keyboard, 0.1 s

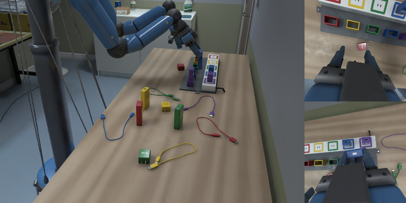R 239 460 1365, 60 80 -7, -16 3 -99, 45. L 168 489 1610, 33 94 -8, -24 0 -97, 63. Base. Camera 1478, 0 48 88, 100 0 0

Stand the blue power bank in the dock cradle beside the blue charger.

R> a5 f9 w14 e1 j1 x10
